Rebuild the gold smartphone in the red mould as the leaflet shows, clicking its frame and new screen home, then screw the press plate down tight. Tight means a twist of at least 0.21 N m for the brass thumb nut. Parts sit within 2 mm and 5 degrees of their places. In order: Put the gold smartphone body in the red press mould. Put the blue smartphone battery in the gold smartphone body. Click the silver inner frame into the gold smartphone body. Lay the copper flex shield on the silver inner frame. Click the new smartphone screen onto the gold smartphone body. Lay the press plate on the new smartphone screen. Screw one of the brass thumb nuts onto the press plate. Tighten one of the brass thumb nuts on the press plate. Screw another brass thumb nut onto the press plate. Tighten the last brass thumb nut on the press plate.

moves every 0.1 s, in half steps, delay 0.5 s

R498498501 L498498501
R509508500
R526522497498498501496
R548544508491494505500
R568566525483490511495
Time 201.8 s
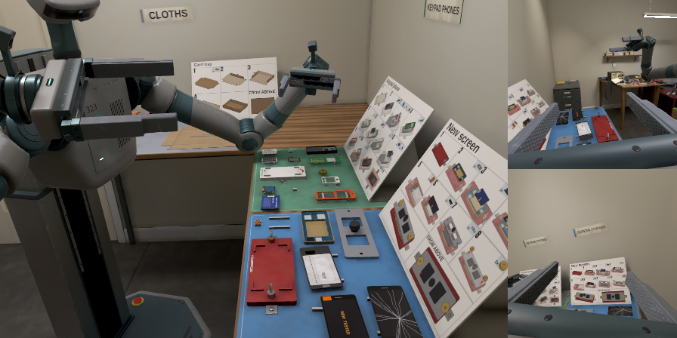C525 R467534391598508517513536408128e360594343 L531568503476507403403488523128e489622586

R574580549475484516500
R567586569472480520500 L497498504
R556588586468476522494e572476491
R546590598466472521500e607504504
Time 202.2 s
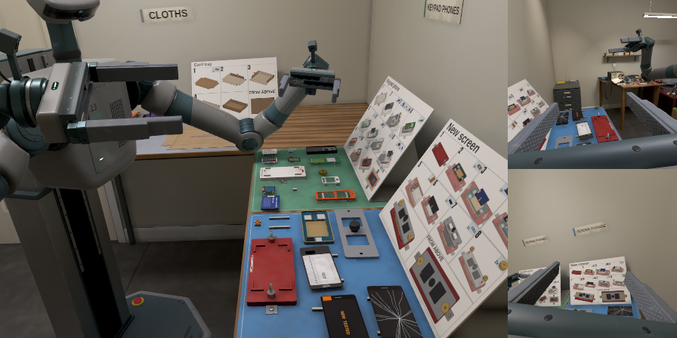C525 R471538391598509518514535407124e361595344 L531568503476507403403488523128e489622586

R542594607462468523495
R541596610460464524500
R545596605459460525495
R552596597460456526500
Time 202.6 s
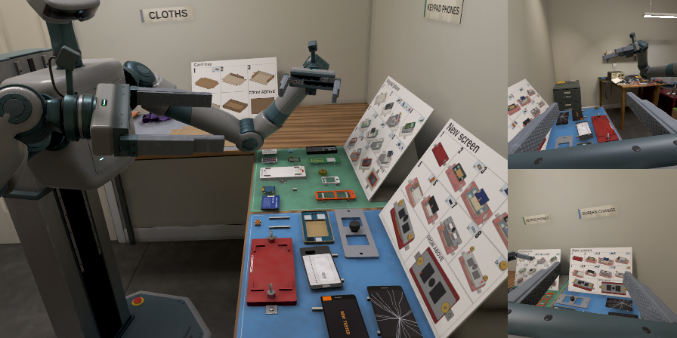C525 R483551400594522525520523405113e366588341 L531568503476507403403488523128e489622586

R559598589460452526500
R563598587461448525500
R563598584462446523500
R563596582466446521500
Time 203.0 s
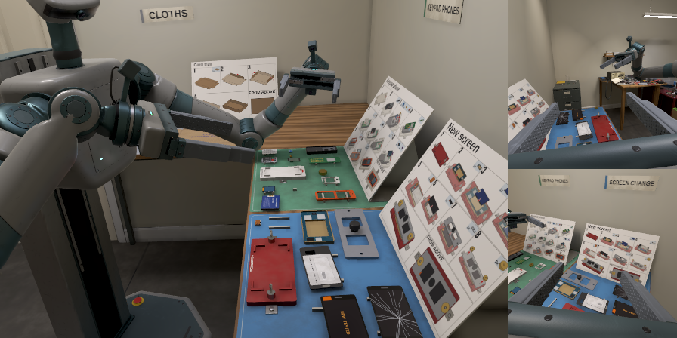C525 R490566415586537534534508406103e382591343 L531568503476507403403488523128e489622586

R562596580469444519500
R562596580474444519500
R563596579476446518500
R563594579479448516500
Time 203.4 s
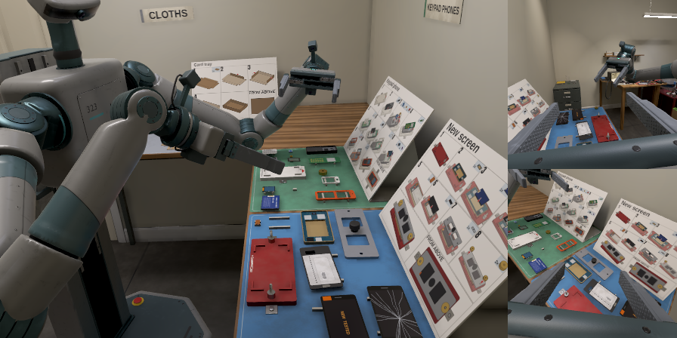C525 R500582430568558545558495419103e405593349 L531568503476507403403488523128e489622586

R562594578481450515500
R561592579484450513500
R559596575488454511500
R557598572491456512500
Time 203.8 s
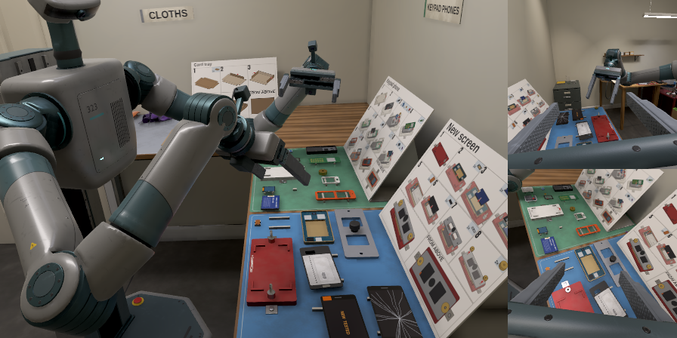C525 R511599443544573552582491443103e425595360 L531568503476507403403488523128e489622586

R548598560491464509500
R538588545495474507500
R522568529497484504500
R511540512
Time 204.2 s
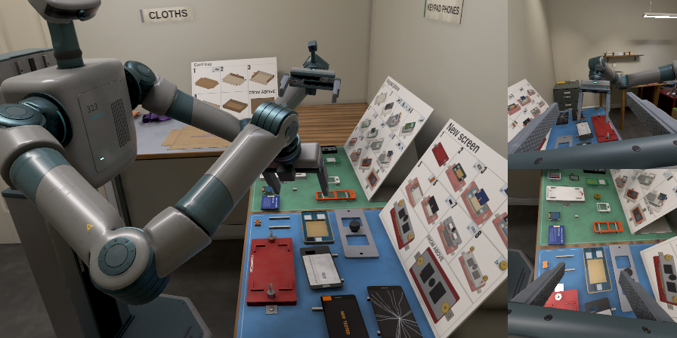C525 R522615456521581554596495471103e442596375 L531568503476507403403488523128e489622586

R502518504499498498500
hold
L497498499
hold
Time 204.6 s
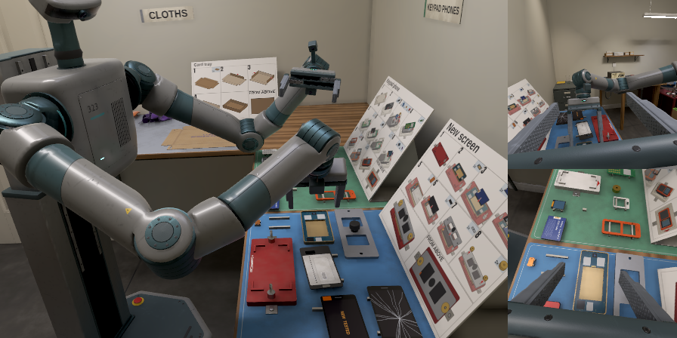C525 R530631466504584554600500491103e454598390 L531568504476507403403488523128e489622587

R499498498
hold
R498506496500500500481
R499524489500502500500
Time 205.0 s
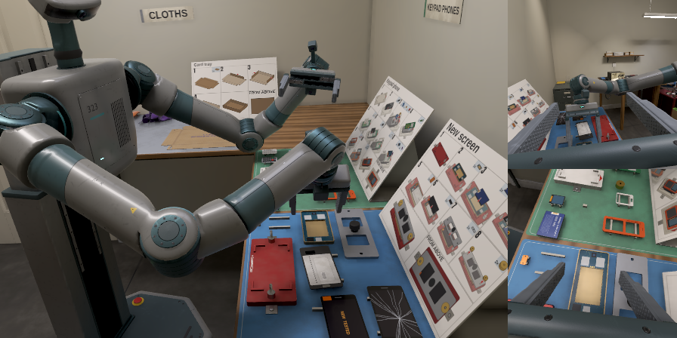C525 R530634467503584554600500494103e456599393 L531568504476507403403488523128e489622587

R497540486
R498550488
R498542492
R496530497
hold
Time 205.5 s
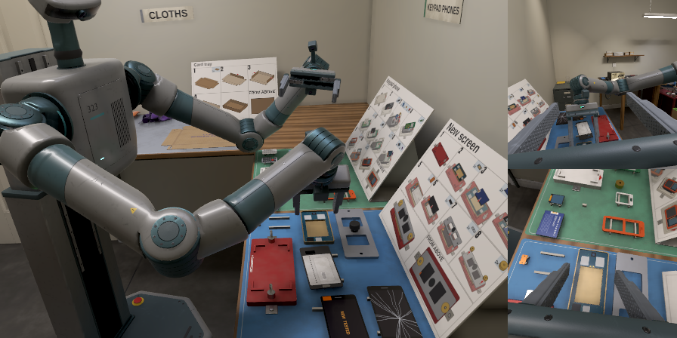C525 R531635467503584553600500493084e455599393 L531568504476507403403488523128e489622587

R497504499
hold
hold
hold
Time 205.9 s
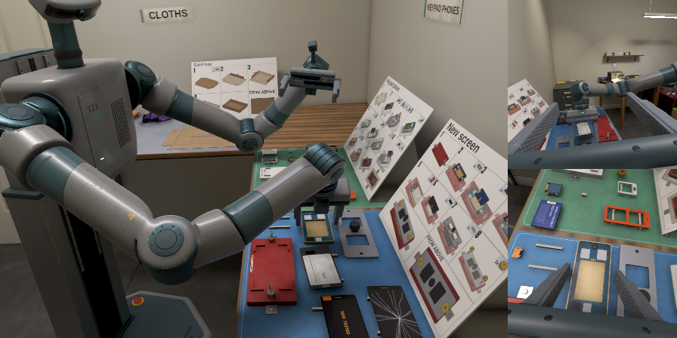C525 R531643465504584553600500493084e454603393 L531568504476507403403488523128e489622587

hold
R497496499
R496496500
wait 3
R497498499500500500483
hold
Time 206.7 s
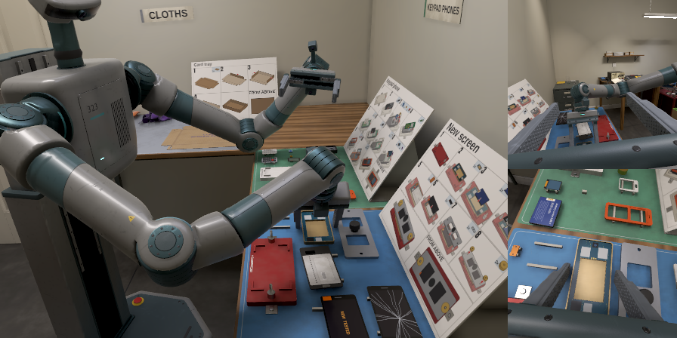C525 R531644465504584553600500493084e453604393 L531568504476507403403488523128e489622587

hold
hold
R499496498500500500492
R497478499
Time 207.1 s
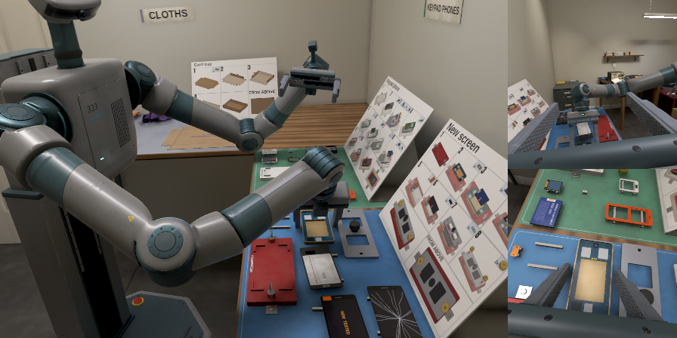C525 R530644465504584553600500493079e453604392 L531568504476507403403488523128e489622587

R496454497
R492422493
R483402482e508460485
R464410458
R442436431
R425468411
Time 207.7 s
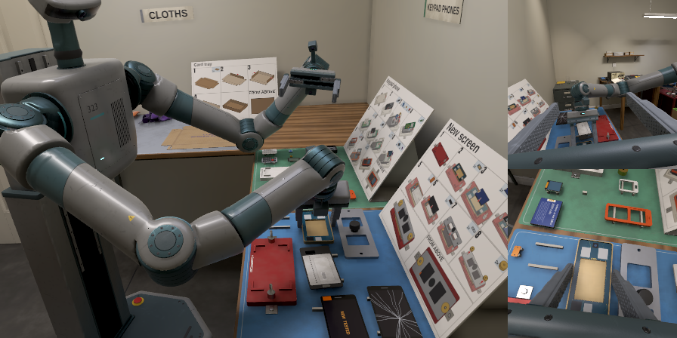C525 R530642465504585553600500493073e453604392 L531568504476507403403488523128e489622587

R416486400
R413496397
R412498395
R411502398
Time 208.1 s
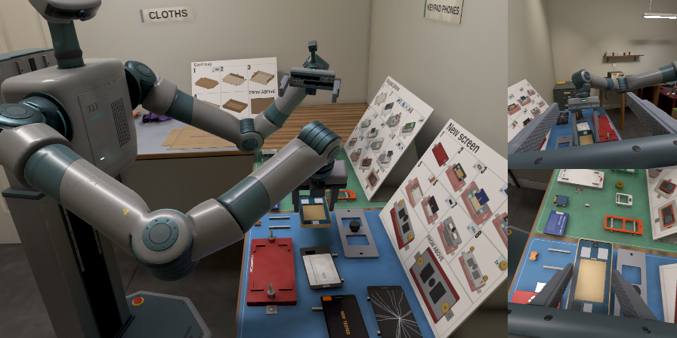C525 R527628461504585553600500492073e454598389 L531568504476507403403488523128e489622587

R415508401
R429518418
R446528438
R469524464
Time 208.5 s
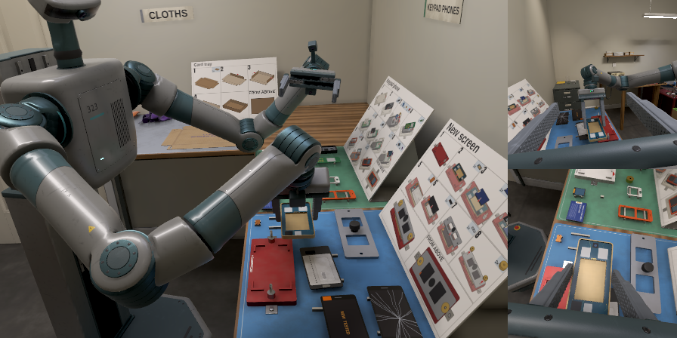C525 R514626445505584553600499492073e442598375 L531568503476507403403488523128e489622586

R484516483
hold
hold
hold
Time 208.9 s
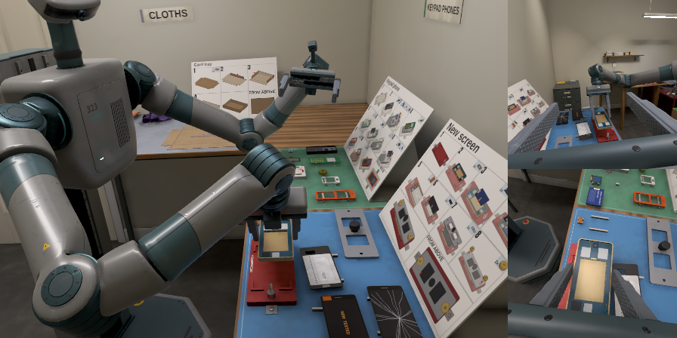C525 R501627430504584553600500492073e427599362 L531568503476507403403488523128e489622587

hold
hold
hold
hold
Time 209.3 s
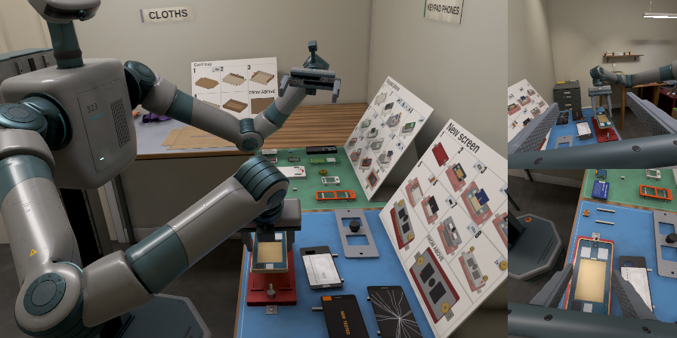C525 R498630426504584553600500493073e422600360 L531568503476507403403488523128e489622586

hold
R501516502
R503536501
R503552501
R500552500
R498540501
R498524501499500498500
R499512498
hold
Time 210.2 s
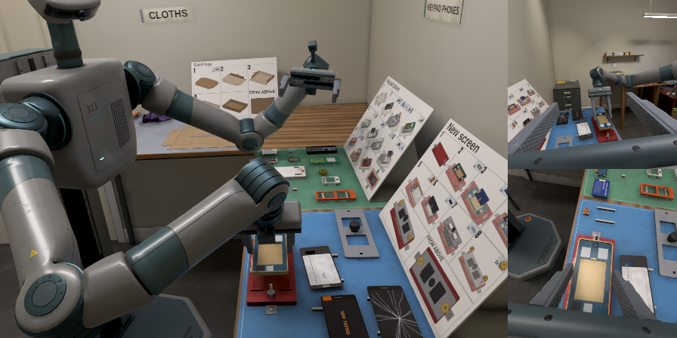C525 R499633426504584553600500493073e421601360 L531568503476507403403488523128e489622586

R498506501
hold
hold
R499500503
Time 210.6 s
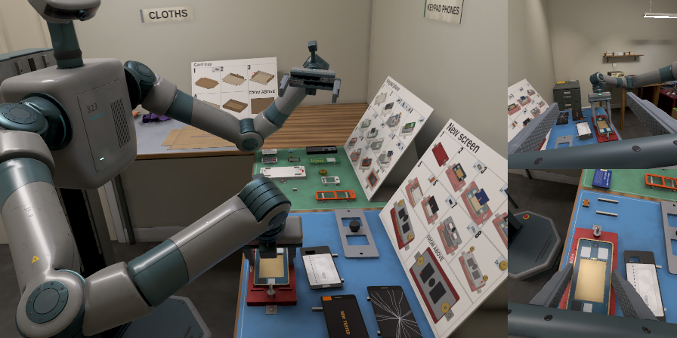C525 R499640426504584553600500493074e420604361 L531568503476507403403488523128e489622586

R499494503
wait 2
R496500502
R498506501
hold
R498506501
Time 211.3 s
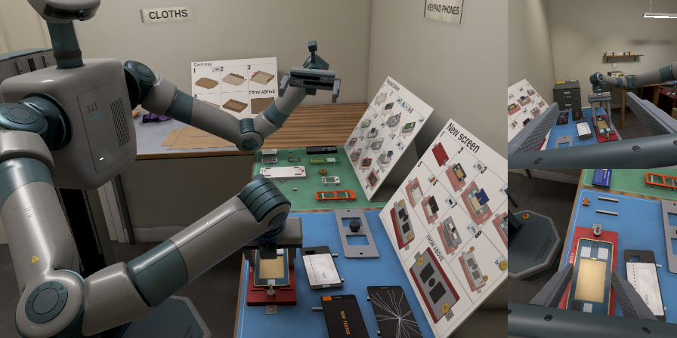C525 R499640426504585553600500493073e420604361 L531568503476507403403488523128e489622586

hold
hold
R498500501
R498494501
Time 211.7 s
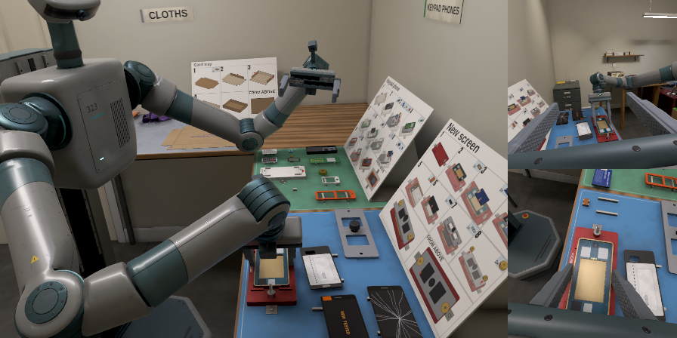C525 R499640426504585553600500493074e420604361 L531568503476507403403488523128e489622586

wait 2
R498500501
R498506501
R498508501
hold
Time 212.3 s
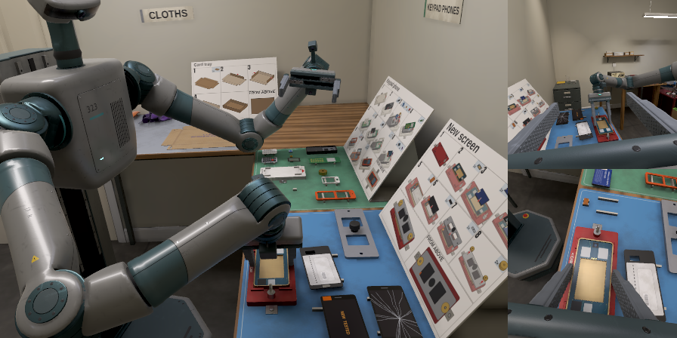C525 R499640426504585553600500493073e420604361 L531568503476507403403488523128e489622586

hold
R498502501
R498498501
hold
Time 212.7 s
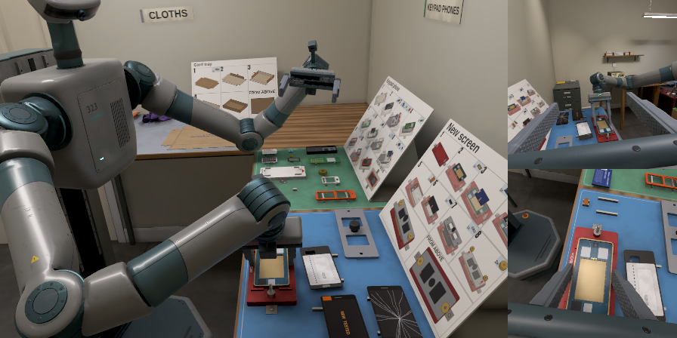C525 R499640426504585553600500493073e420604361 L531568503476507403403488523128e489622586

R497498499
R497502499
R497504499502500499500
hold
R498502501
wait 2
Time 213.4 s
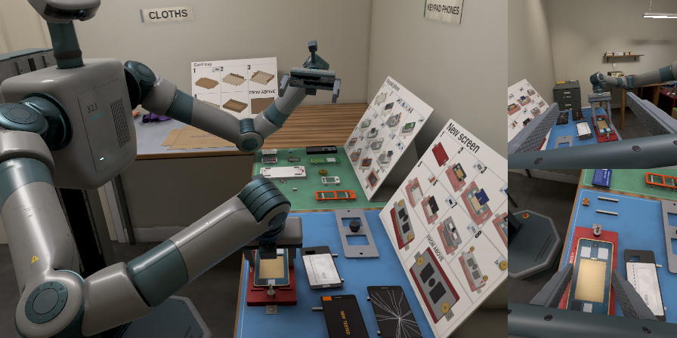C525 R499640426504585553600500493073e420604361 L531568503476507403403488523128e489622586

R498502501500500500514
R498502501500500500510
R498502501
hold
R498484501
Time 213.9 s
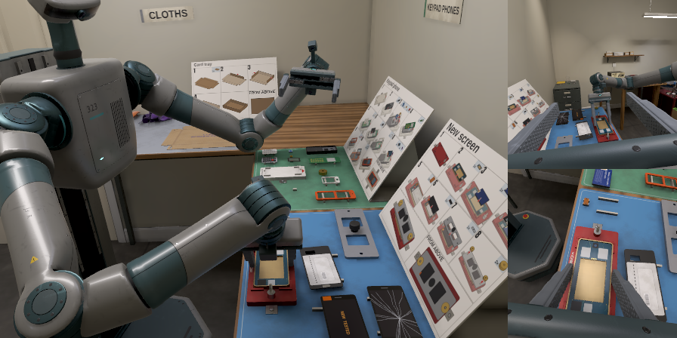C525 R499641426504584554600500493073e419605361 L531568503476507403403488523128e489622586

R498462501498504501500
R499434512493516504506
R501414531489532508500
R506418562483548511506
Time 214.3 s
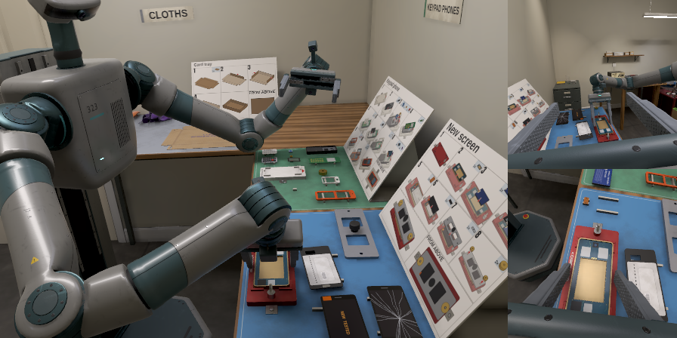C525 R499641426504584554600500493083e419605361 L531568503476507403403488523128e489622586

R510444595481562515500
R514472618480570513506e585490556
R517488627482578512500
R517494632482582510500
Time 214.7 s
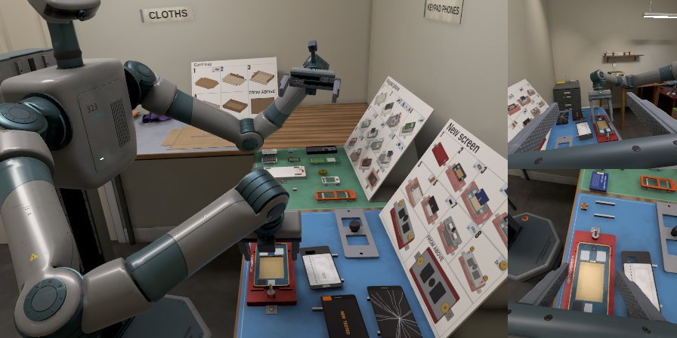C525 R499635427505585552599501488089e420603360 L531568503476507403403488523128e489622586

R517494632484588504500
R515496633487588500500e610484616
R514496631489588497500e608456617
R516496630492586493503e608422619
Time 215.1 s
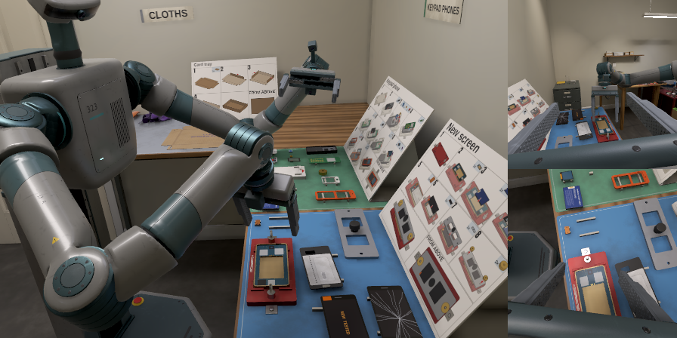C525 R501626442514591538589505455102e430597364 L531568503476507403403488523128e489622586

R515498628493584490500e604402630
R514506627495578487500e593398634
R514522622497572486500e578416644
R511538601500558487500e556438624
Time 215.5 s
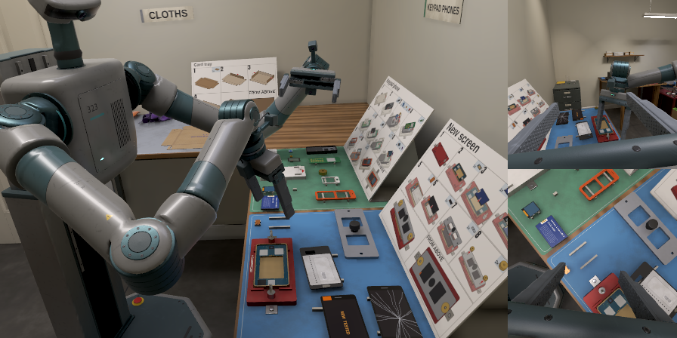C525 R504626464526595519557501418102e448596380 L531568503476507403403488523128e489622586

R507552571499542489500e534476597
R502548538501526493500e516498555
R500532516e505512527
hold
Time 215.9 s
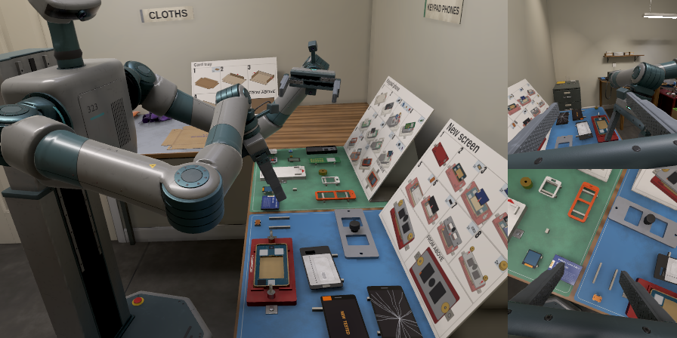C525 R507627485535594500513495401105e465582402 L531568504476507403403488523128e489622586

hold
hold
hold
R490504499502498492490
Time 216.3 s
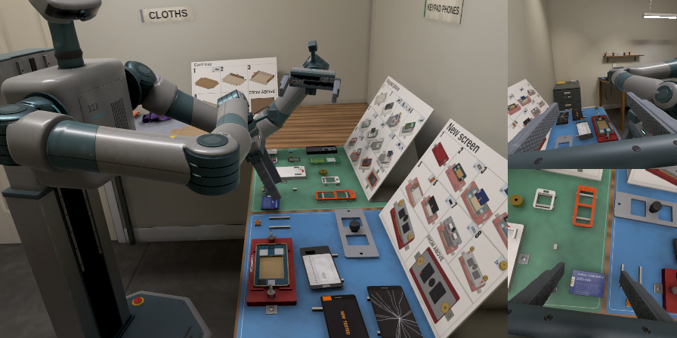C525 R509635497540591489488494401105e473576420 L531568504476507403403488523128e489622586

R483512498505498484480
R477516499506498478500
R477518499506498478500
R482522501
R489528501502498492500
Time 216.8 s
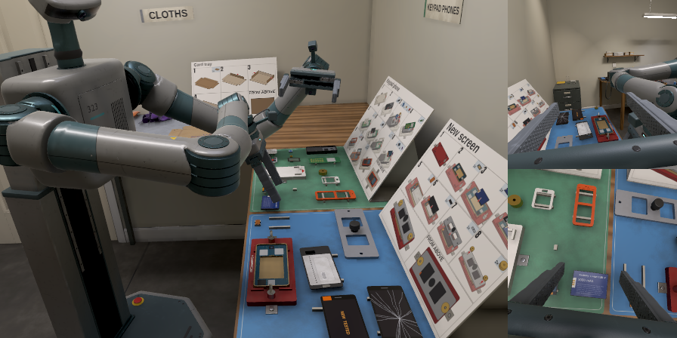C525 R509636497540591490487495401097e473577420 L531568504476507403403488523128e489622586

R496524500
R497514499
R497506499
hold
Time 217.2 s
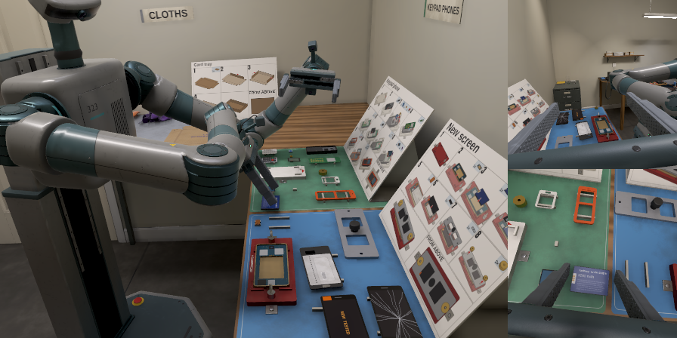C525 R506638497550586493488499401085e472580418 L531568504476507403403488523128e489622586

hold
R497498499500500500485
hold
hold
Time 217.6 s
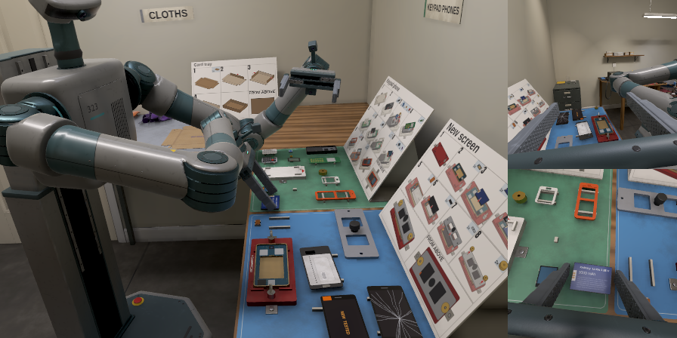C525 R505642498552585494489500401085e471583417 L531568504476507403403488523128e489622586

hold
R497498499500500500494
hold
hold
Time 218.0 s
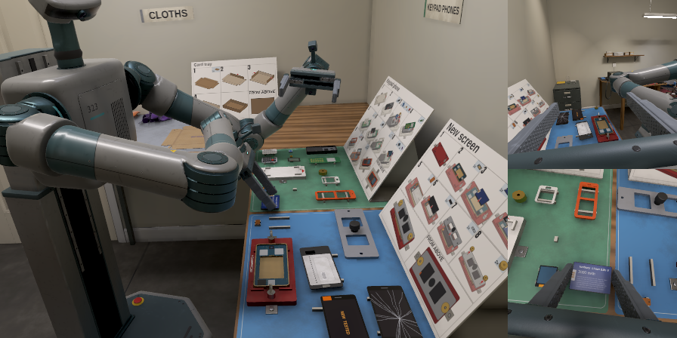C525 R505643498552585494489500401075e471583418 L531568504476507403403488523128e489622586

hold
hold
R498498496
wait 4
R497474499
R497448495
R497416481e504444482
R494402460
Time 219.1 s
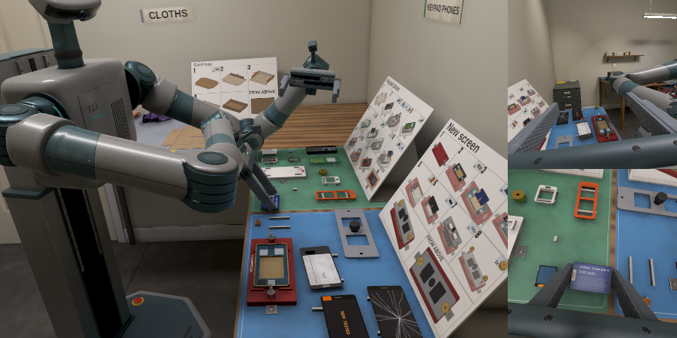C525 R505643497552585494489500401075e471583417 L531568504476507403403488523128e489622586

R493420424
R492450393500498500500
R491478371
R489492363
R488498361500498500500e422494365
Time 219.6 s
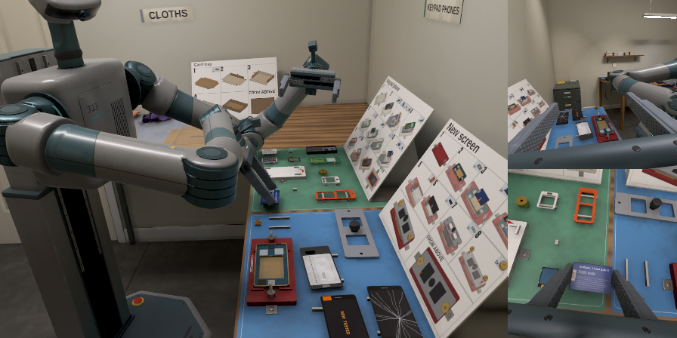C525 R505636497552585494489500401075e472579417 L531568504476507403403488523128e489622586

R489498363e413492365
R491498362500498500500e405488370
R488498361499498503500
R490498360
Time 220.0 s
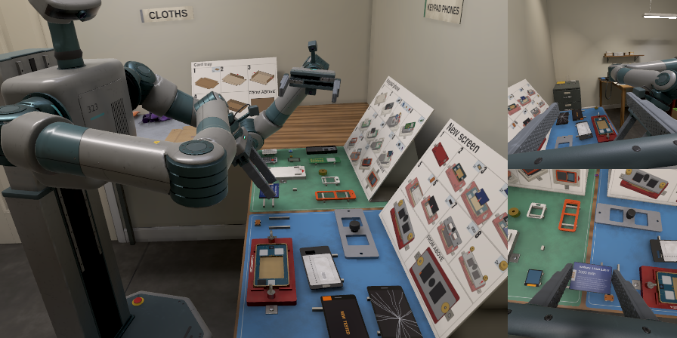C525 R504626479552585495490500401075e464572396 L531568504476507403403488523128e489622586

R489500363
R491512366500498500500e381504403
R492528375e388508419
R492546405
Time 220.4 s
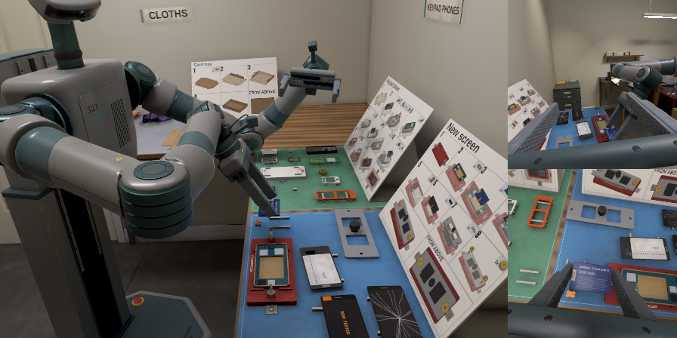C525 R503626459552585496491500400075e453571379 L531568504476507403403488523128e489622586

R492556439
R495542471
hold
hold
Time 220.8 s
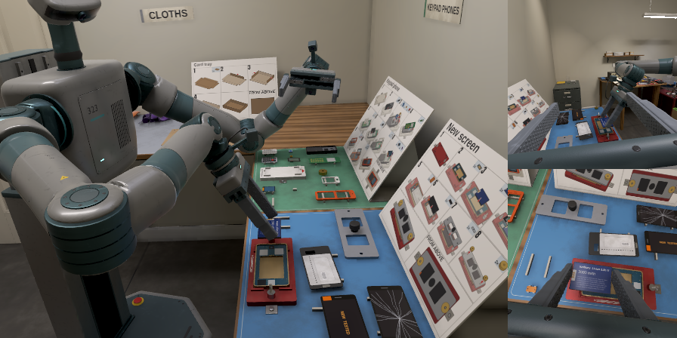C525 R502627433551586496492500400075e430571357 L531568503476507403403488523128e489622586

R498500501
hold
hold
hold
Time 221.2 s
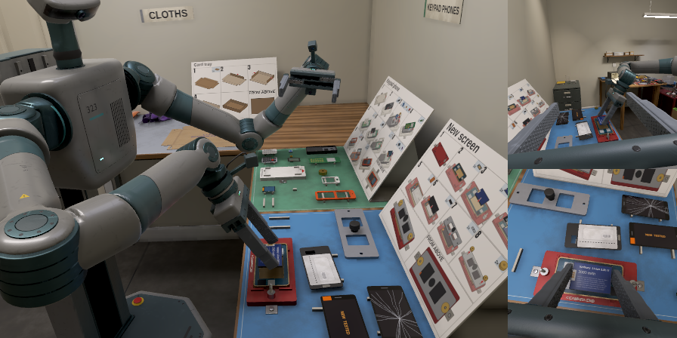C525 R501635423551586497493500400075e423574353 L531568503476507403403488523128e489622586

hold
R499498503
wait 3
R499506498
R499514498499498498500
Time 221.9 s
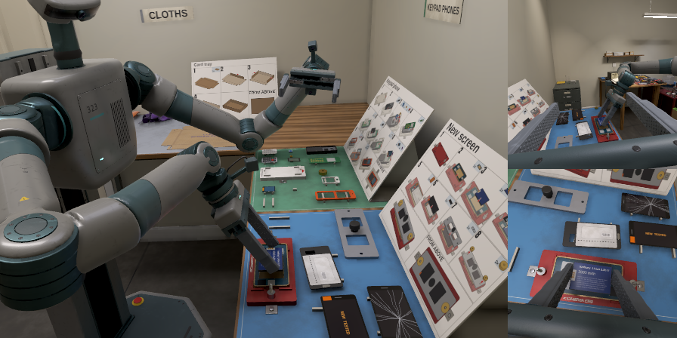C525 R501636423551586496493500400075e423575353 L531568503476507403403488523128e489622586

R498518496
R499518498
R500514500
R498510501
R498506501
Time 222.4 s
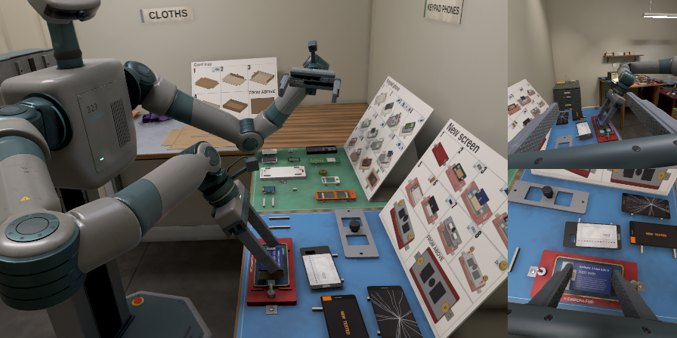C525 R501636423551586496493500400075e423575353 L531568503476507403403488523128e489622586

hold
hold
hold
R498500501500500500514
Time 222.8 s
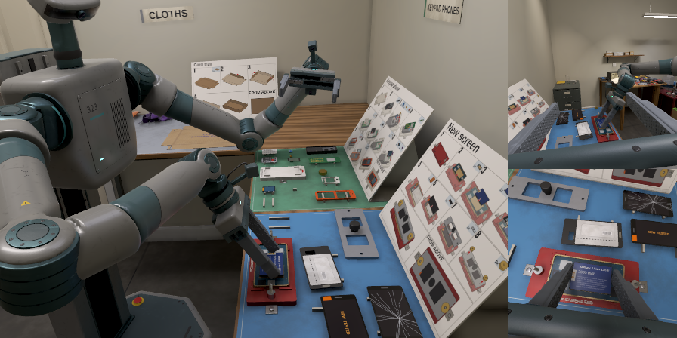C525 R501639423552586496493500400075e422577353 L531568503476507403403488523128e489622586

R498500501500500500506
hold
hold
R498498501500500500505
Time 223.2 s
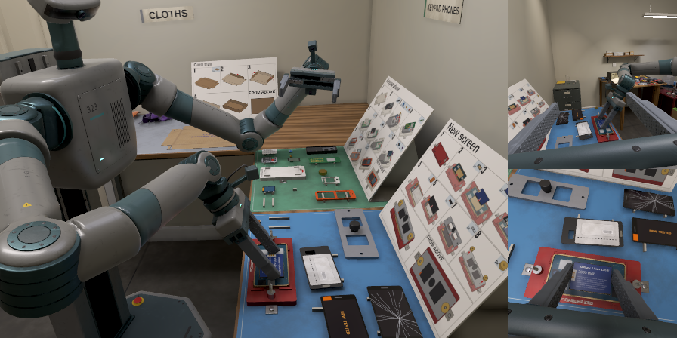C525 R501640423552585496493500400075e422578353 L531568503476507403403488523128e489622586

R497494499
R497490499500500500460
R500488500500500500460
R500488500500500500460
R500494500500500500460
R498500501500500500488
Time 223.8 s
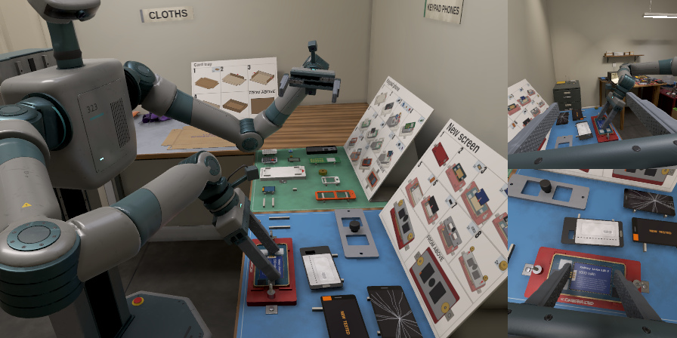C525 R501640423552585496493500400081e422578353 L531568503476507403403488523128e489622586

R498506501
R498510501
R498508501
hold
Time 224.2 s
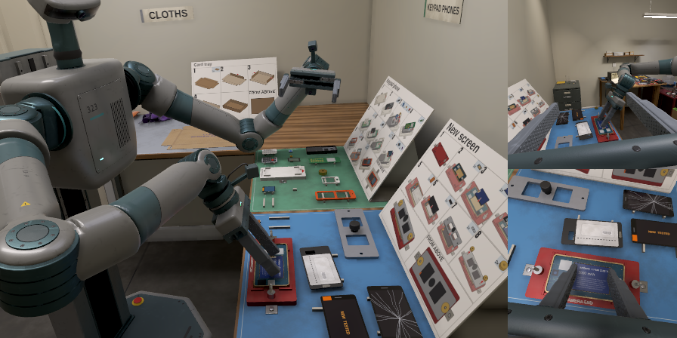C525 R501639423552586496493500400033e422577353 L531568503476507403403488523128e489622586

hold
R498476501501508502500
R500452500502518504522e526468511
R509430500505540509500
